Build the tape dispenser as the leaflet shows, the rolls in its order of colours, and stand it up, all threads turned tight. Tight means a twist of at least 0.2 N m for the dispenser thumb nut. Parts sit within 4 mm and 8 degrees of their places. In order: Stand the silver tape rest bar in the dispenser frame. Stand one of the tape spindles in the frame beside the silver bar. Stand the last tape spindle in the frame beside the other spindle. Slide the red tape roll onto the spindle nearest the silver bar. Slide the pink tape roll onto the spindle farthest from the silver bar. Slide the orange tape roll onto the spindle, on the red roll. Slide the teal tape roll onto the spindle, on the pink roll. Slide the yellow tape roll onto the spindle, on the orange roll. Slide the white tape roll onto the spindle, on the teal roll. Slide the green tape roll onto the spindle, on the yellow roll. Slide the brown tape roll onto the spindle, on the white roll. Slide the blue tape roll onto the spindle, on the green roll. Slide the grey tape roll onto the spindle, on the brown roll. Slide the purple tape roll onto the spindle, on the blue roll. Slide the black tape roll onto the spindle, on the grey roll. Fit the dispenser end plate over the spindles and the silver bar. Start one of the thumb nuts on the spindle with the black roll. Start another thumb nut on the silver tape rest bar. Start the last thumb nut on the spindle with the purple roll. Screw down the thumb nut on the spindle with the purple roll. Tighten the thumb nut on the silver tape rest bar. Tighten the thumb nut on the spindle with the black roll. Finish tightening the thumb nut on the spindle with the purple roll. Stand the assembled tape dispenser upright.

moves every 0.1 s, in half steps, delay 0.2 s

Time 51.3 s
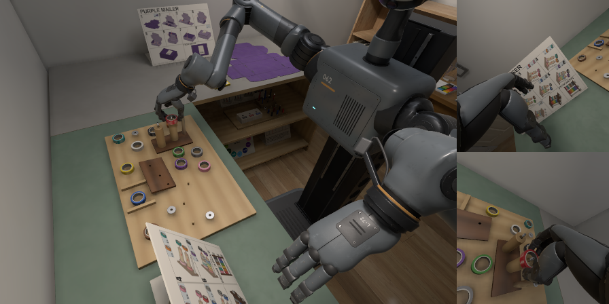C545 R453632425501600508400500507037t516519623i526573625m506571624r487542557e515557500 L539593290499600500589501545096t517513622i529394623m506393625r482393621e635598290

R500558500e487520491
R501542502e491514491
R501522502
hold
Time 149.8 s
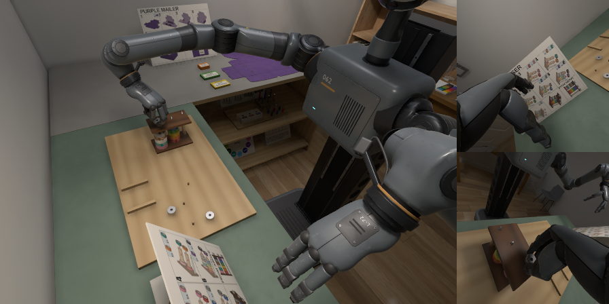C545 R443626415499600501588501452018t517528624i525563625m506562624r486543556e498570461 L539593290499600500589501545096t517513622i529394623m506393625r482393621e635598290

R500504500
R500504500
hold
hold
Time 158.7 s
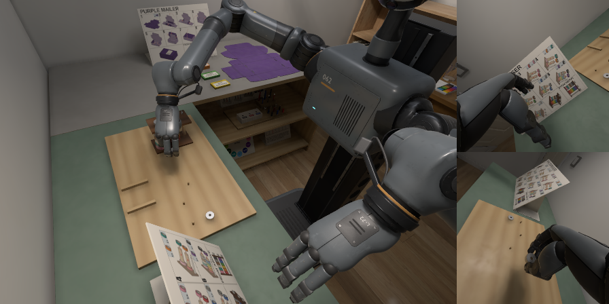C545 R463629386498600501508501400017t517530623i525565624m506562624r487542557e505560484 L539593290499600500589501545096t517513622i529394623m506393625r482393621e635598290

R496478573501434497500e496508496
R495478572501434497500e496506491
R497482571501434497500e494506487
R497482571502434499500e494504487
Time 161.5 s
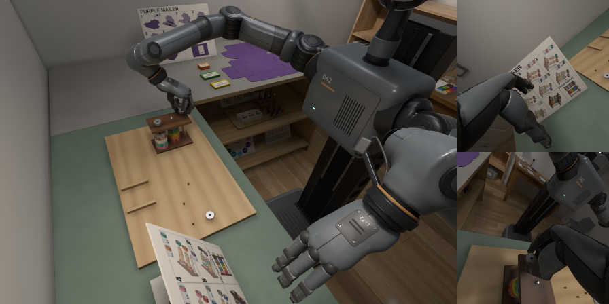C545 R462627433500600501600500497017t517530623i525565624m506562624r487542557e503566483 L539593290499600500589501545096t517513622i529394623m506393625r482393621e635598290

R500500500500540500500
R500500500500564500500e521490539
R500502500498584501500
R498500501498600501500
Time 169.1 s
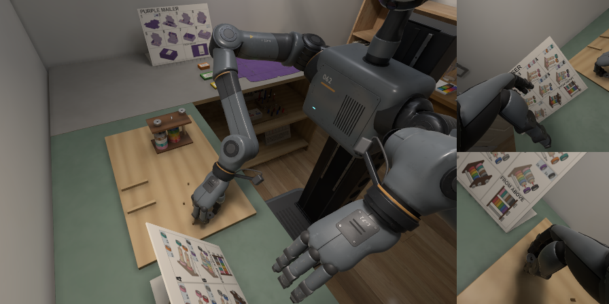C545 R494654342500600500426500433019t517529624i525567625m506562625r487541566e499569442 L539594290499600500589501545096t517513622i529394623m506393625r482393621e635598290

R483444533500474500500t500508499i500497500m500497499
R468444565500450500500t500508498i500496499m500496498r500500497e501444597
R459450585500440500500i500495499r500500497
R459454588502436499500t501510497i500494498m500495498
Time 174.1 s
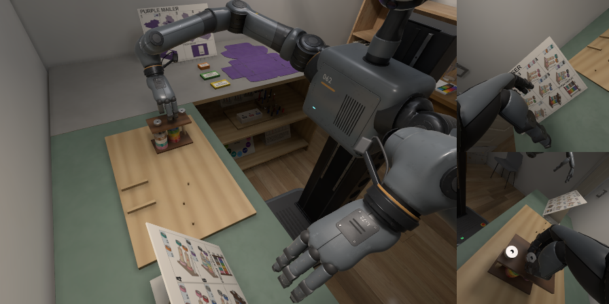C545 R453627425502600501537500407017t517531623i525566624m506562624r486542556e510562495 L539593290499600500589501545096t517513622i529394623m506393625r482393621e635598290

R503502501498570501500
R502502499500564500500
R502502499500560500500
R502502499498560501500
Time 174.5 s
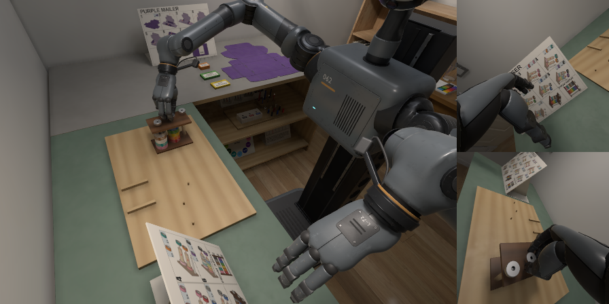C545 R453627425501600498474499403017t517531623i525566624m506562624r486542556e521559507 L539593290499600500589501545096t517513622i529394623m506393625r482393621e635598290

R502502499500560500500
R504502498500566500500
R503502496501572502500
R503502496501578502500e489500492
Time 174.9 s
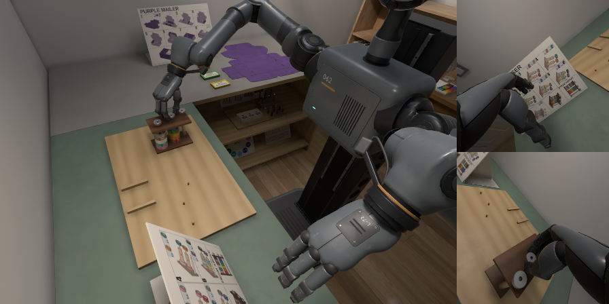C545 R454627425501600498434499425017t517531623i525566625m506562624r486542556e526558511 L539593290499600500589501545096t517513622i529394623m506393625r482393621e635598290

R503502496499584503500
R501502497501596502500
R500502496500606500500
R498502496500612500500e433500424
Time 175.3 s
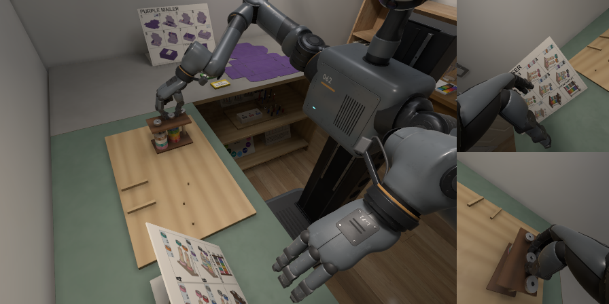C545 R454627425499600497404498474017t517531623i525566625m506562624r486542556e524559510 L539593290499600500589501545096t517513622i529394623m506393625r482393621e635598290

R498502496503614501500
R498502496503614501500
R498502496502612499500e448506405
R496502497502612499500
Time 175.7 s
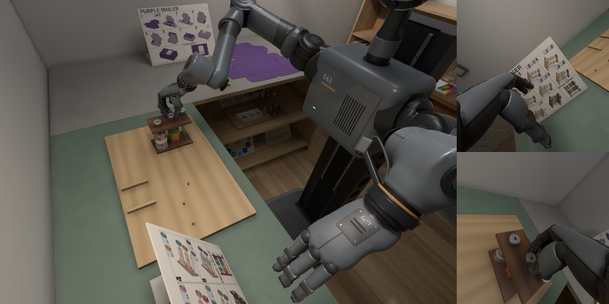C545 R454627425497600498415499553017t517531623i525566625m506562624r486542556e511559495 L539593290499600500589501545096t517513622i529394623m506393625r482393621e635598290

R496502497504604498500e473484410
R499502498504566498500
hold
R498500501500504500500
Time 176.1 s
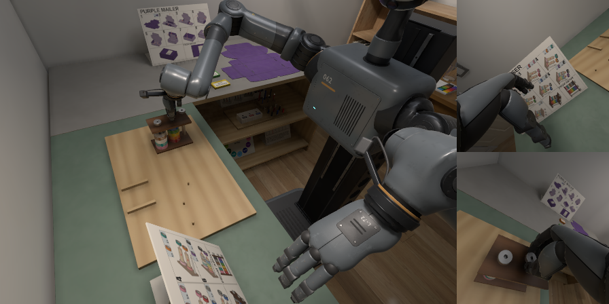C545 R454627424497600501482499598016t517531623i525566625m506562624r486542556e502559476 L539593290499600500589501545096t517513622i529394623m506393625r482393621e635598290

hold
hold
Lt517491502i501493497m500497500
Lt548462497i502482491m500484497r499493497
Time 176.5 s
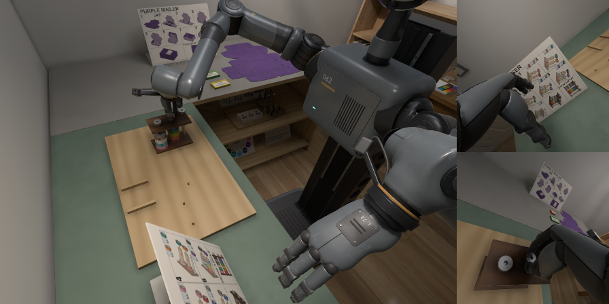C545 R454627424497600502492498600017t517531623i525566625m506562624r486542556e502558473 L539593290499600500589501545096t517513622i529394623m506393625r482393621e635598290

Lt560432480i503470480m500468489r498480491
Lt539412460i503472478m500468485r497474486
Lt497418455m500472481r497473482
Lt478447469i501494493r498486489
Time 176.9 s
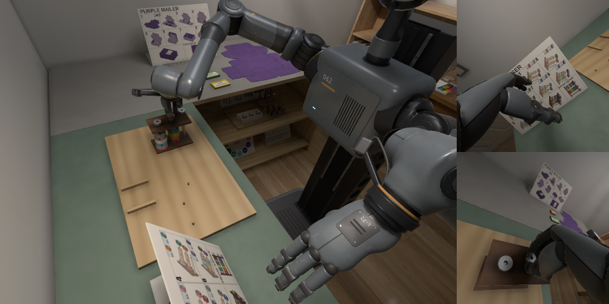C545 R454627424497600502492498600017t517531623i525566625m506562624r486542556e502558473 L539593290499600500589501545088t563480620i531377615m506376622r481385618e635598290

Li500496495m500491492r499491491
Lt490493497r499495494
Rt501508498i500495498m500497499 L499500503t495497499
R500500500500498500500t500503500i500498500m500499500e503488496 L490502516500502500500r500498498
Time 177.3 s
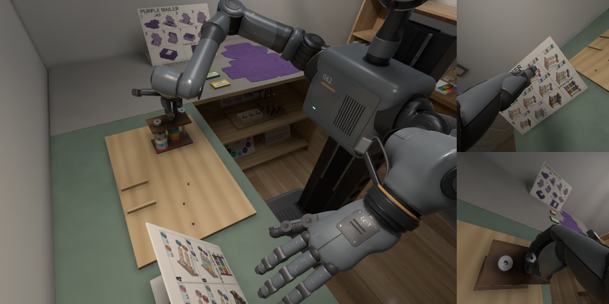C545 R454627424497600502492498600017t517531623i525566625m506562624r486542556e502558473 L539593290499600500589501545029t563399575i533360599m506348603r479360601e635598290

R498500501500496500500t500499500i500501500m500501500e504486500 L479504535500506500500
R498498501500490500500t500499500i500501500e505486502 L470508557500510500500
R500494500500482500500t500498500i500502500m500502500e507486510 L461512579500514500500
R500484500500472500500t500498500i500503500m500503500 L456522596500516500500
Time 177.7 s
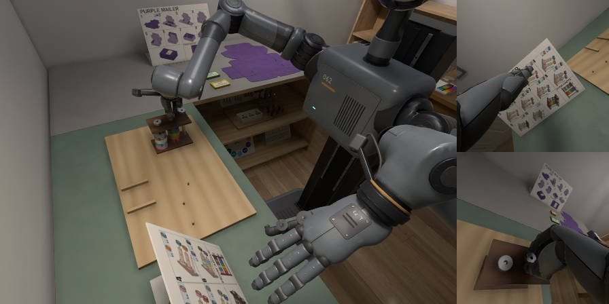C545 R454627424497600502490498600018t517530624i525567625m506563625r486542556e502557473 L537594294500600500590500543028t558397574i533357596m506347602r478356597e633598289

R500478500500460500500t500494500i501505500m500507500r500499502 L455530607500518500500
R501476502500434500500t500494500i500505500m500507500r500499505 L460536613501520502500
R501478502500408500500t500495500i500502500r500499505e535486574 L463540614501520502500
R501482502499396498500r500499506e544496588 L469544613503520501500
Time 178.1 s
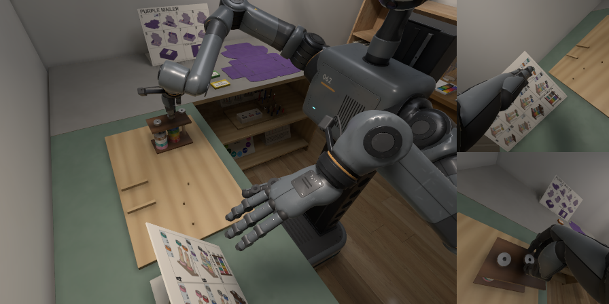C545 R453624424497600502469498595025t517527624i526570625m506567625r487542557e504554477 L528599314500600499595500532028t558397574i533357596m506347602r478356597e623596288

R501488502499392498500r500499505 L472546614503518501500
R501496502500392500500r500499505 L475550613501518502500
R500498500498390501500 L479554611501520502500
R500498500497390499500 L482556612501520502500
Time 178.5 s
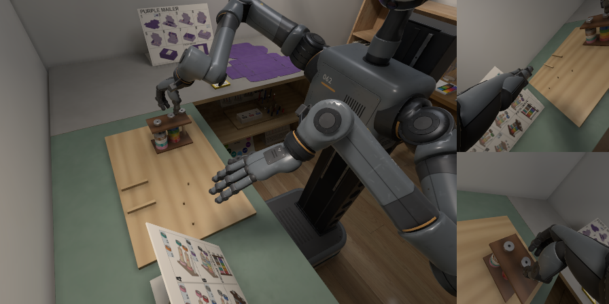C545 R454620424498600500413498548033t517522624i526572625m506572625r487540564e513553495 L521609339500600500598500518028t558397574i533357596m506347602r478356597e608600290

R501498502499392498500 L484554608500518500500
R499500503498404501500 L489550595502516499500
R496500502497416499500 L490546583503514501500
R498500501499422498500 L491544576501514502500
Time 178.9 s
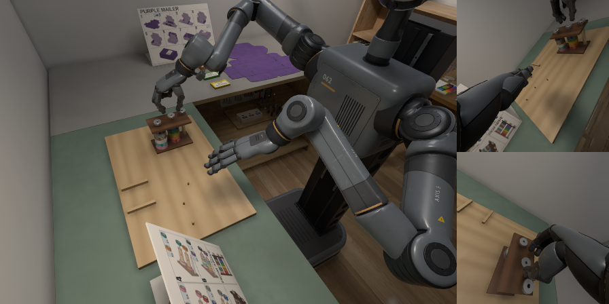C545 R454620424499600500405499468034t517522624i526572625m506572625r487540567e525556509 L517621363500600499600500504028t558397574i533357596m506347602r478356597e593607297

R498498501499424498500 L490544574501514502500
R498498501500426500500e481488480 L490544574500512500500
R498500501500422500500 L488544575502512499500
R497498499500416500500e458510465 L481548579503514501500
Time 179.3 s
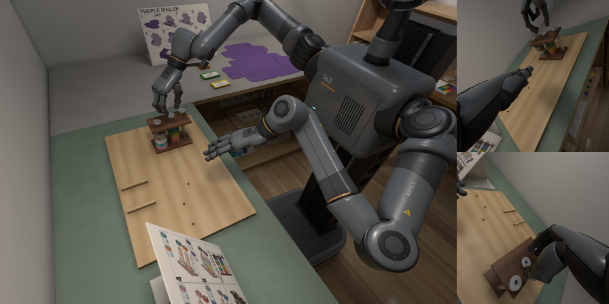C545 R454620425500600500441500419034t517522624i526572625m506572625r487540567e527556511 L514631381500600500600500493028t558397574i533357596m506347602r478356597e583612305

R501500497499410498500 L474552582501516502500
R501502497501402497500 L458554586500516500500
R499498498502394499500 L442556585500518500500
R500500500502390499500 L431550568503516501500
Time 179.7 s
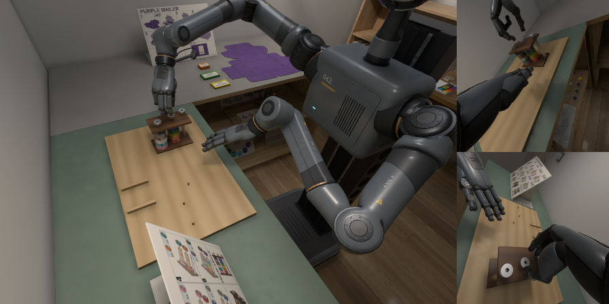C545 R453620425500600500499500400034t517522624i526572625m506572625r487540567e519557504 L510642398500600499599500483028t558397574i533357596m506347602r478356597e574616315

R500502500501390497500e444518405 L426540545503514501500
R502502499502390499500 L437530527501512502500
R501498497503392501500e464512409 L455522513502508504500
R502500499504396500500 L476518505
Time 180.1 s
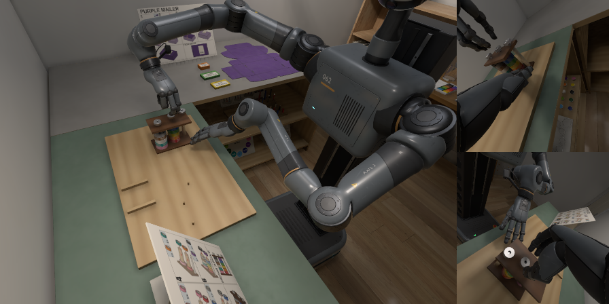C545 R453620425500600500573500431034t517522624i526572625m506572625r487540567e506561486 L496653414501600499596499471028t558397574i533357596m506347602r478356597e565617329

R503500501504406500500e484504436 L492516502
R503504501502442499500 L500518500
R502508499502478499500 L502520499
R501508502 L502524499m500499499
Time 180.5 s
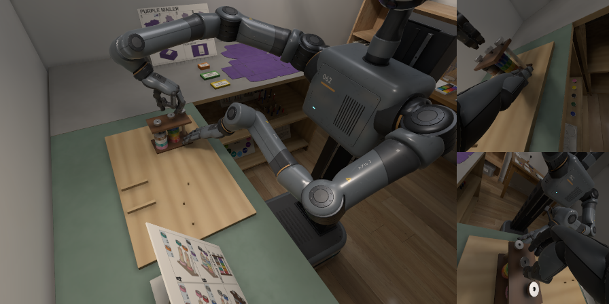C545 R453620425499600500600501502034t517522624i526572625m506572625r487540567e500563470 L490657416500600499595500467028t558397574i533357596m506347602r478356597e563617332

R499504503 L499526498
L499524498e498498501
L498522496499500494500m500504505e496496502
L498522496i500501502m500505506
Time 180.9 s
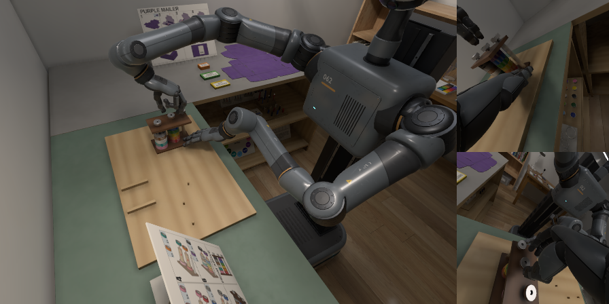C545 R454621425500600500599500512034t517522624i526572625m506572625r487540567e500564469 L490660416497600500594503467031t558397574i533357596m506342595r478356597e565619332

L498520496m500507508
Li500502503m500506508
Li500501501m500508510
Lm500510511
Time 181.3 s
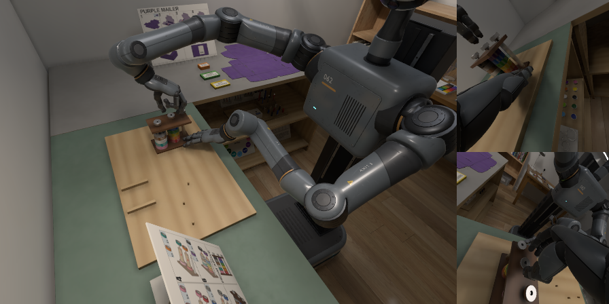C545 R454621425499600500599501512034t517522624i526572625m506572625r487540567e500564469 L490662416495600502594505467032t558397574i534356595m506341593r478355597e565620331

Lm500511512r500501501
Li500502502m500511513
Li500503503m500513515
R496502500 Lm500513515
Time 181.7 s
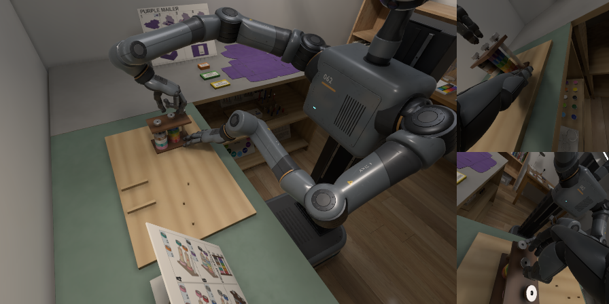C545 R454621425499600500599500511034t517522624i526572625m506572625r487540567e500564469 L490662416495600502594505467031t558397574i533356595m506342593r478356597e565620331

R496504500 Lm500514516
R496504500 Li500502503m500514516
Li500502503m500514517
Lm500515517
Li500502502
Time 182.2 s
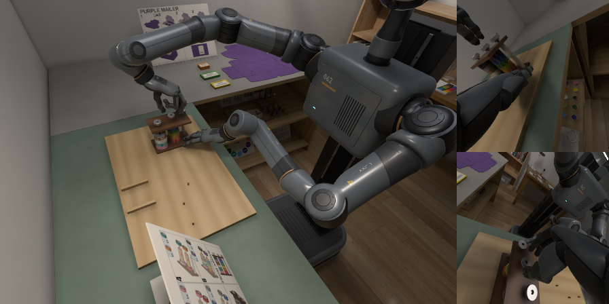C545 R453621425500600500599500511034t517522624i526572625m506572625r487540567e499564468 L490661416495600502594506467030t558397574i533357597m506343595r478356597e565620331

Li500501501m500517518
Lm500518518
L500522496m500519519
Lm500519519
L502522495m500519519
Li500500499m500520520
Lm500521520
R497510499t500505500i500495500m500495500 Lm500522521
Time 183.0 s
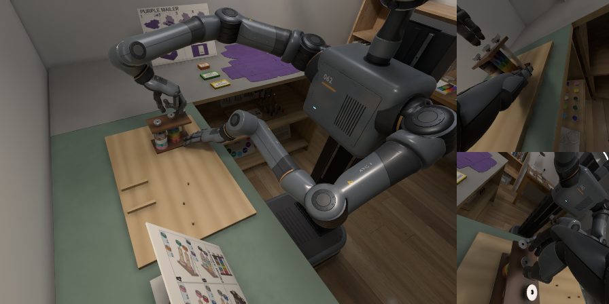C545 R453621425499600500599500511034t517522624i526572625m506572625r487540567e499564468 L489661416494600502594507467029t558397574i533358598m506344597r478356597e565620331

R497530499 Li500501501m500523522
R496538500t500505500i500495500m500495500 Lm500524522
R496524500t500505500i500495500m500495500 L502522495m500525522
R498510501500502500500t500504500i500495500m500495500 Li500501501m500524522
